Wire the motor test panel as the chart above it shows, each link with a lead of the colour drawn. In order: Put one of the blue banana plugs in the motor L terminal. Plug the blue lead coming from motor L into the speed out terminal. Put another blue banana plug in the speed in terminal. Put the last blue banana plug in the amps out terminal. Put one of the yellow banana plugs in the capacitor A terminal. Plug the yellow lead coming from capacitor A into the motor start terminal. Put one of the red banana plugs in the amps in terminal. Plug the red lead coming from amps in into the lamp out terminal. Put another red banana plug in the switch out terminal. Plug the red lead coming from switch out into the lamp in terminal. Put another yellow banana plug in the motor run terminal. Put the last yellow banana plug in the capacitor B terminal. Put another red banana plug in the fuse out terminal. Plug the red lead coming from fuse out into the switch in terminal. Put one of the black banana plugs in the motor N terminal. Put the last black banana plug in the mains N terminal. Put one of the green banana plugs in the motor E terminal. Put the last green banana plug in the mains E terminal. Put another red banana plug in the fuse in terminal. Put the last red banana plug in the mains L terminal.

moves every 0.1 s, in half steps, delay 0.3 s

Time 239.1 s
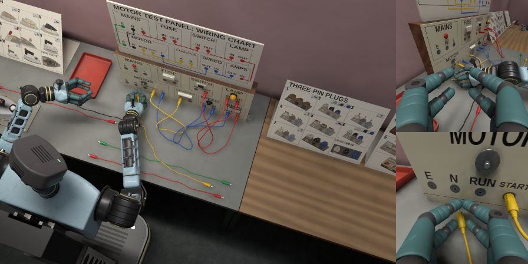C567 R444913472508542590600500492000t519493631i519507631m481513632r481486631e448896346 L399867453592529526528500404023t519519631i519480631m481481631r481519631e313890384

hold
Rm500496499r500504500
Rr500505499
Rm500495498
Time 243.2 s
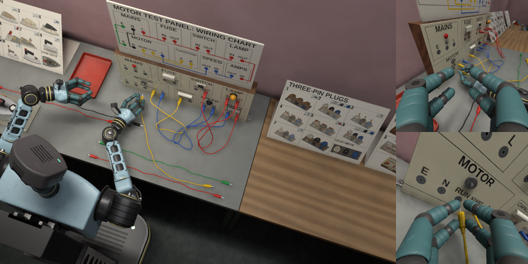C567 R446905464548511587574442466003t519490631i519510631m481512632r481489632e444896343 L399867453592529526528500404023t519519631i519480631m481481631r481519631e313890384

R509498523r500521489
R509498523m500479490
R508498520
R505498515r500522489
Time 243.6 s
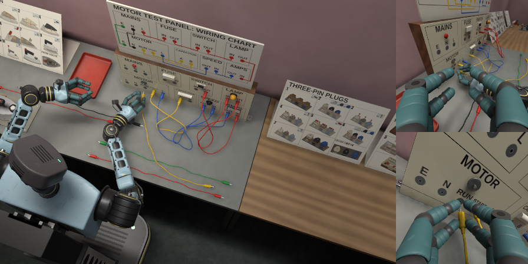C567 R447905467548515587575442469003t519490631i519510631m481512632r481489632e446896347 L399867453592529526528500404023t519519631i519480631m481481631r481519631e313891384

R501496513
R498492511m500478489r500522488e508492517
R497492508e512492518
R500492507r500523488e515492517
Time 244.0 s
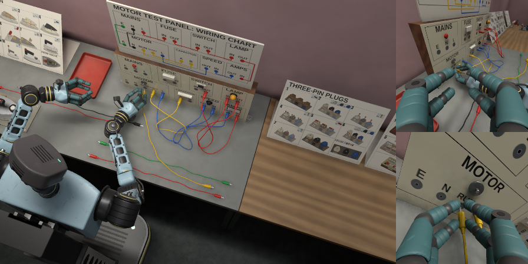C567 R448905471548515587575442469003t519490631i519510631m481512632r481489632e446894350 L399867453592529526528500404023t519519631i519480631m481481631r481519631e313891384

R500496507m500478489e511494512
Rm500477489
hold
Rr500524487
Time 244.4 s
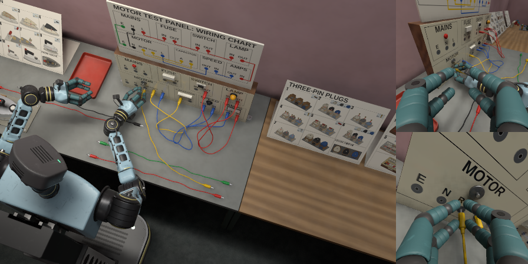C567 R447904472548516586575442469003t519490631i519510631m481511631r481489632e448893353 L399867453592529526528500404023t519519631i519480631m481481631r481519631e313890384

Rm500477488
Rm500476488
R503496507r500525487
R502496511
R503496514500498500500r500525486
R506498513m500475487
R507498512r500526486
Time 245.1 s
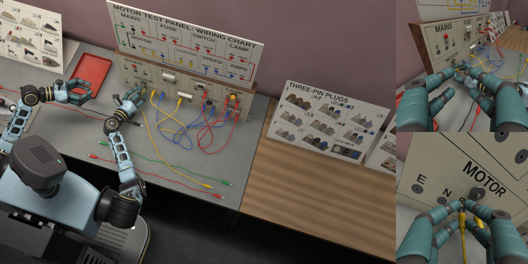C567 R447904473548516586575442469003t519490631i519510631m481511631r481489632e448893354 L399867453592529526528500404023t519519631i519480631m481481631r481519631e313891384

R509500515
R508502517
R508502520m500474487r500526485
R508500520
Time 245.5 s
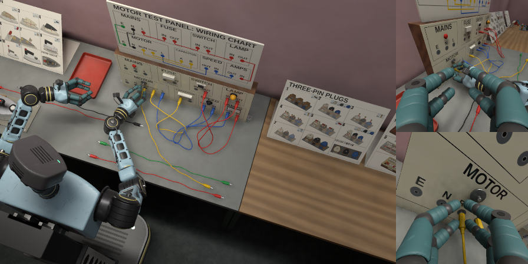C567 R448903474548516586575442470003t519490631i519510631m481511631r481489631e448892355 L399867453592529526528500404023t519519631i519480631m481481631r481519631e313891384

Rr500526486
R507502512m500473486
Rm500472486r500526486
hold
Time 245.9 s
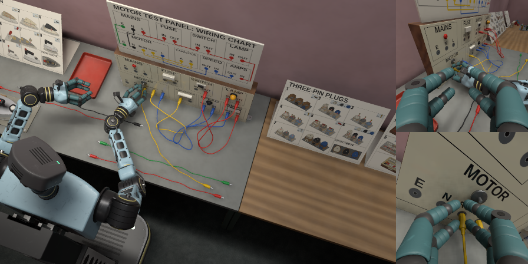C567 R448903476548516586575442470003t519490631i519510631m481512631r481489631e448891357 L399867453592529526528500404023t519519631i519480631m481481631r481519631e313891384

hold
R503500502500500500500m500471485
R501500498t500493500i500507500m500477487r500520488
R501500498t500484501i500516501m500488491r500509492
R501500498t500485500m500490491r500506492
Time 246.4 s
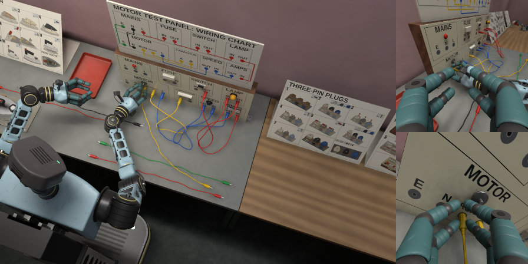C567 R448904476548517586575442470003t519490631i519510631m481512632r481490631e448891357 L399867453592529526528500404023t519519631i519480631m481481631r481519631e313891384

Ri500514500m500493492r500504493
Rt500493500i500515501m500494494r500501495
Rt500494501i500517502m500496496r500498498
Ri500518502m500498497r500496500
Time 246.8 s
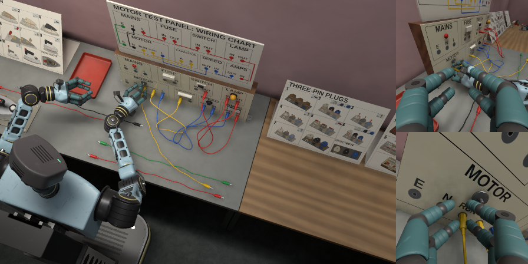C567 R448904476548517586575441470018t518480631i519515630m481513630r481489629e448891356 L399867454592529526528500404023t519519631i519480631m481481631r481519631e313891384

Rt500499500i500517503m500501499r500494502
R502498497i500516502m500503500r500490504 L498498496
R503496495t500502500i500517503m500504502r500489505 L483498493
R501496491i500517503m500505502r500491504 L461498486
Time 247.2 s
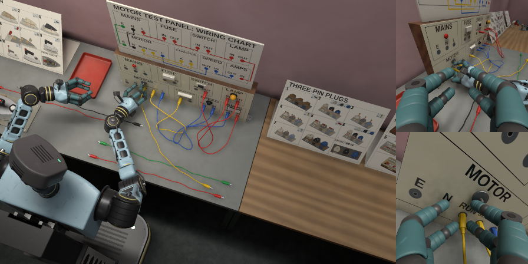C567 R448904476547516586575441470032t519472631i519521629m481514627r481487626e448891356 L399867453592529526528500404023t519519631i519480631m481481631r481519631e313891384

R495490478t500501500i500517503m500506503 L421498479
R488480461501500503500i500517503m500507503 L384498469
R485460432502492508500i500517502 L358496461e449492421
R487444415503480514500i500507500m500504501 L347496459499500502500e459492420
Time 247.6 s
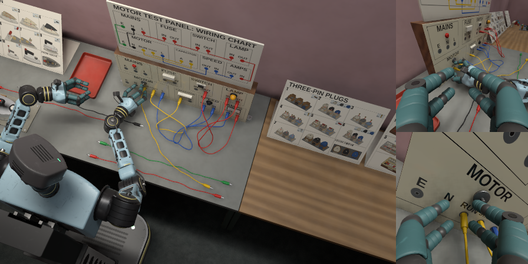C567 R447904476547517586575441470033t519474631i519523630m481518628r481477630e448891356 L396867453592529527528500404023t519519631i519480631m481481631r481519631e311890382

R498432408503468521500i500493499 L354498464
R511424411502460526500i500488499e584522409 L371498467
R523420417503454528500e612504421 L404498475
R531418420502452530500e633486432 L434500483
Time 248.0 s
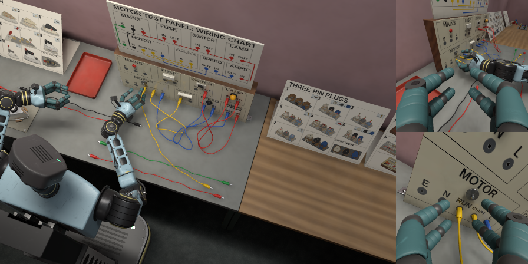C567 R445900468545518588578443472047t519474631i519538633m481524631r481475631e449896346 L377867448592529527528500404023t519519631i519480631m481480631r481519631e302889370

R537418422499450531500i500497499e648464439 L466500490
R543420420495452530500e659440440
R551420419493452529500
R556422415491452528500
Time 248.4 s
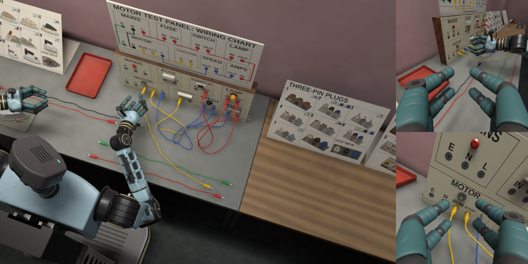C567 R447886452516523596591459495037t519474631i519528632m481526631r481474631e466898332 L355867443592530527528500404023t519519631i519480631m481480631r481519631e300888362

R564426410490452527500
R567432410488454526500t500505500i500496500m500496500r500505500
R555444428491466521500e606284419
R540462450493478514500t500505500i500496500m500496500r500505500e560324446
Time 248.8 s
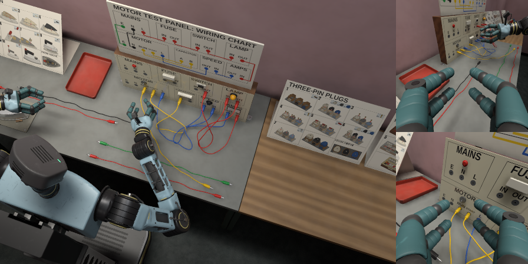C567 R455873438484526595594475522036t519474631i519526631m481526631r481474631e494884321 L353867442592530527528500404023t519519631i519480631m481480631r481519631e299888361

R529478467496488509500t500503500i500496500m500496500r500503500e528368465
R520486477497490505500t500507498i500490498m500490498r500510497e514406478 L497500501
R514488478498490503500t500501500i500497500m500498500r500501500e501464477
R515486477498490503500t500508498i500489497m500489497r500512497e489516473
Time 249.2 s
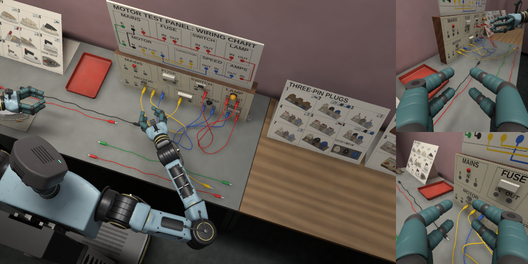C567 R465864425461528588589489543028t519479631i519523631m481523631r481478631e515850306 L353867442592530527528500404023t519519631i519480631m481480631r481519631e299888361

R518486473497490505500t500498501i500502501m500502501r500497501e482548466
R519486472498490506500e478554469
R523488469498490506500e474558471
R545494446496486507500e453582455
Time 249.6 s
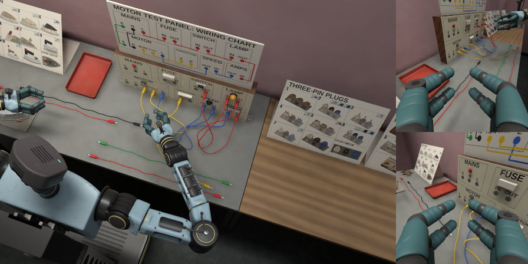C567 R468862422455529585587493549018t519483630i519517630m481517630r481484630e515842302 L353867442592530527528500404023t519519631i519480631m481480631r481519631e299888361

R572502413493484507500t500499500e431598440
R584516395496486507500e419592434
R580530397m500501500
R559534421499496502500
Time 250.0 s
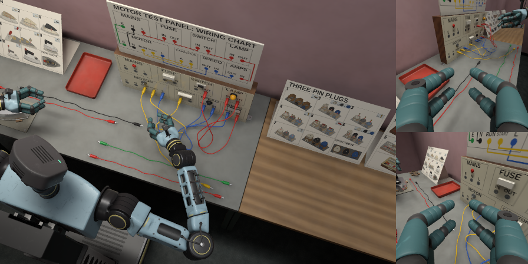C567 R473860416449529581584496554021t519481631i519519631m481518631r481481631e510852296 L353867442592530526528500404023t519519631i519480631m481480631r481519631e299888361

R539532449
R519520474
R509512489
hold
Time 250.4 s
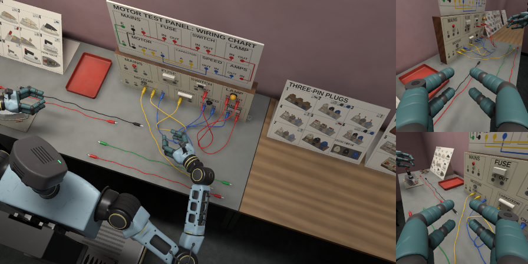C567 R486864399444528578581500559022t519481631i519519631m481519631r481481631e497866285 L353867442592530526528500404023t519519631i519480631m481480631r481519631e299888361

hold
hold
hold
hold
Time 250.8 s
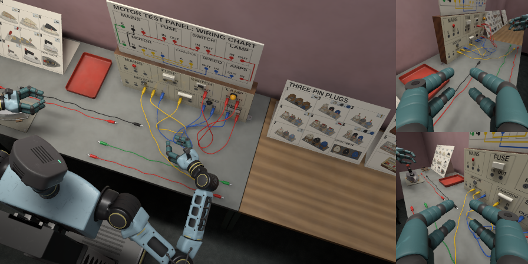C567 R489867396443529577581500559022t519481631i519519631m481520631r481481631e494868283 L353867442592530527528500404023t519519631i519480631m481480631r481519631e299888361

R498498499
R497498501
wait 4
B502495500
B505486500
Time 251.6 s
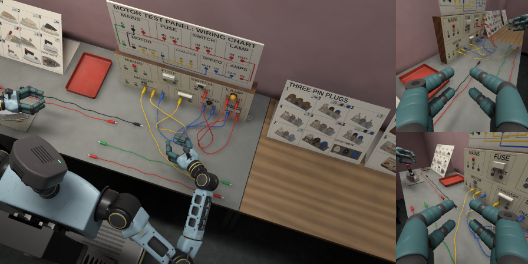C567 R489867396443529577581500559022t519481631i519519631m481520631r481481631e495868284 L353867442592530527528500404023t519519631i519480631m481480631r481519631e299888361

B509474500
B513463500
B517454500
B519447500
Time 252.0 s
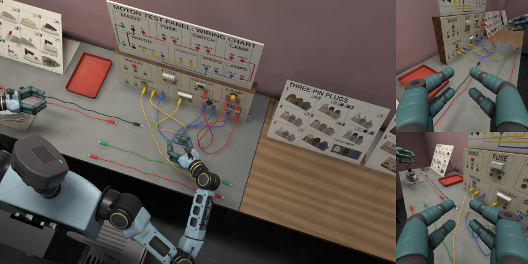C567 R491866396444530577581500559022t519481631i519519631m481520631r481481631e497868284 L356867442592529527528499404023t519519631i519480631m481480631r481519631e302888361

B521441500
B522438501
B523437501
B523438500
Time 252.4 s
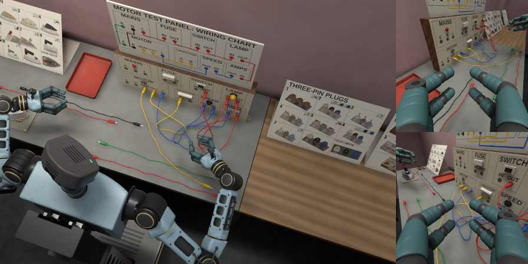C567 R514866396444529577581500559022t519481631i519519631m481520631r481481631e517868284 L379867443592530527528500404023t519519631i519480631m481480631r481519631e321888362

B521441500
B519447500
B517454500
B514463500
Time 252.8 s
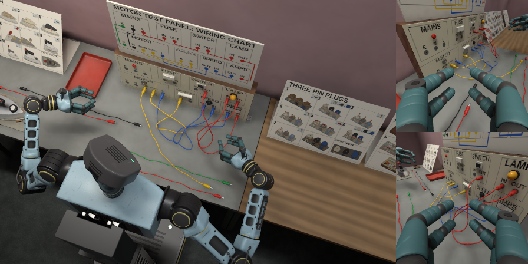C567 R543867397443529577581500559022t519481631i519519631m481520631r481481631e545868285 L407867443592530527528500404023t519519631i519480631m481480631r481519631e349888362

B509473500
B505484500
hold
hold
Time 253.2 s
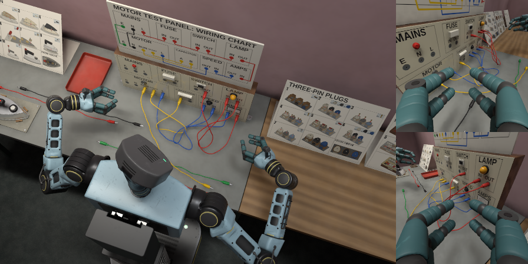C567 R562867398443529577581501559022t519481631i519519631m481520631r481481631e566868285 L427867444591530527528500404023t519519631i519480631m481480631r481519631e371888362

hold
hold
hold
hold
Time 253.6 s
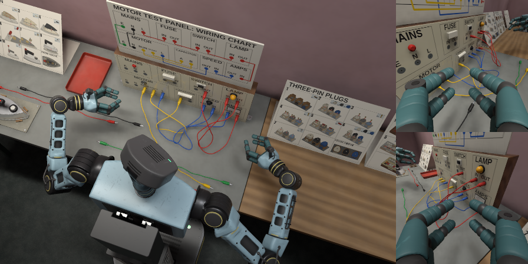C567 R564866397443529577581500559022t519481631i519519631m481520631r481481631e570868285 L428867443592530527528500404023t519519631i519480631m481480631r481519631e375888362

hold
hold
L511512498
L532528495
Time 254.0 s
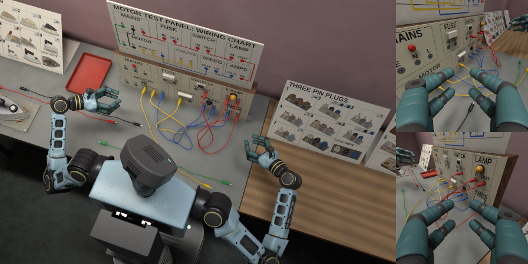C567 R565867398443529577581500559022t519481631i519519631m481520631r481481631e570868285 L429867444592530527528500404023t519519631i519480631m481480631r481519631e375888362

L564556487
L592576477
L614584462500502500500
L625582448499506502500
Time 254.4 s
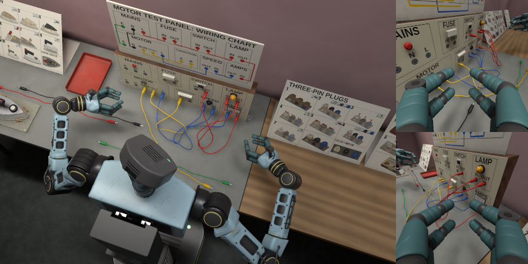C567 R564866398443529577581500559022t519481631i519519631m481520631r481481631e570868285 L431869443592530527528500404023t519519631i519480631m481480631r481519631e376888362

L628574433501512503500
L628564422499518504500
L628552412499524504500
L626542403499530504500e528510490
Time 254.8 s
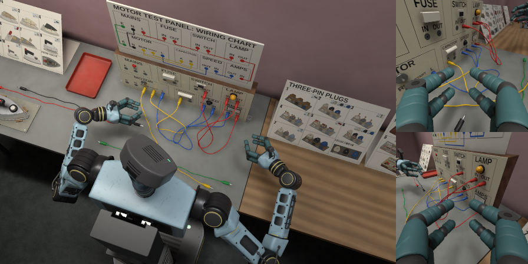C567 R564867398443529577581500559022t519481631i519519631m481520631r481481631e570868285 L452884437592530525526499403023t519519631i519480631m481480631r481519631e382892354

L621532396499532504500e530512498
L619522389500536507500e533514505
L615516384500536507500
L610512381500538507500
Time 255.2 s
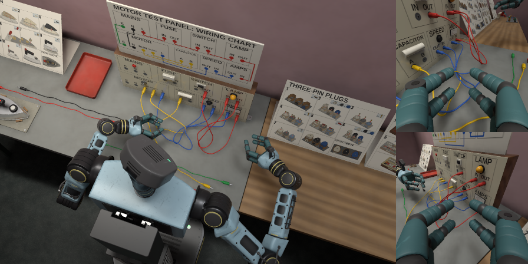C567 R564867397443529577581500559022t519481631i519519631m481520631r481481631e570868285 L474893422594533512513500401023t519519631i519480631m481480631r481519631e388894350

L606510378500540507500
L603508376500542507500
L600508374500542507500e563518520
L595512374503542507500e568514516
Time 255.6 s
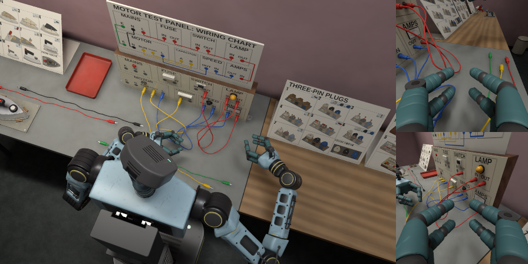C567 R565867397443529577581500559022t519481631i519519631m481520631r481481631e570868285 L495897402593537492492500400023t519519631i519480631m481480631r481519631e394896351

L586522384503536507500
L573532400502528504500
L549538429501518503500
L528536458
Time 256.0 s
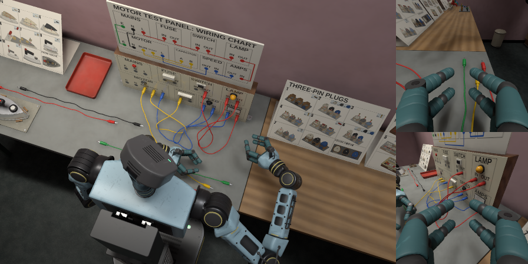C567 R565867397443529577581500559022t519481631i519519631m481520631r481481631e570868285 L512899380587541471468500405023t519519631i519480631m481480631r481519631e404899354

L510526481
hold
hold
hold
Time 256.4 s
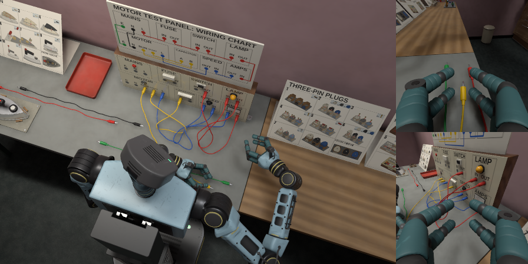C567 R565867397443529577581500559022t519481631i519519631m481520631r481481631e570868285 L521904369583542463459500409023t519519631i519480631m481480631r481519631e410900354

hold
hold
hold
L496500502
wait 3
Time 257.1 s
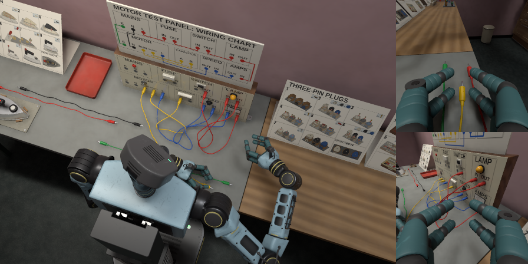C567 R565867397443529577581500559022t519481631i519519631m481520631r481481631e570868285 L521906368582542462459500409023t519519631i519480631m481480631r481519631e410900354

L497508498t500499500
L497518498500498500500t500493498i500510497m500509497r500491497
L497528498t500498500i500503500m500503500r500498500
L497532498t500491497i500514496m500513496r500487496
L497528498t500501501i500498501m500498501r500502501
